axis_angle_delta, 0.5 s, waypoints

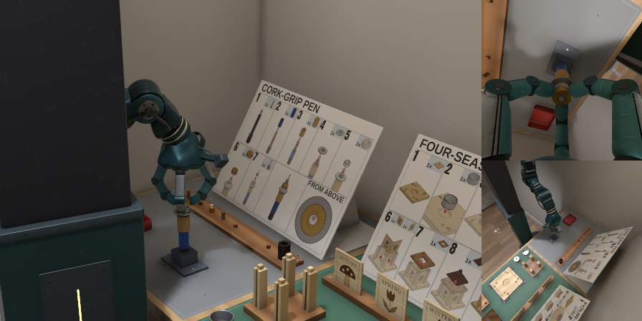R 48 -260 930, 0 1 -100, -9 100 1, 21, tips 0 -19 135, 16 9 135, -16 9 135. Base. Camera -1234 183 1584, 85 -37 -38, -40 -91 0

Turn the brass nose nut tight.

position: 0.0 0.0 0.0; rotation: 0.00 0.00 1.00 37.2; gripper: 2.5; thumb: 0.0 -0.2 0.0; index: 0.1 0.1 0.0; middle: -0.1 0.1 0.0
base: 0.0 0.0 0.0
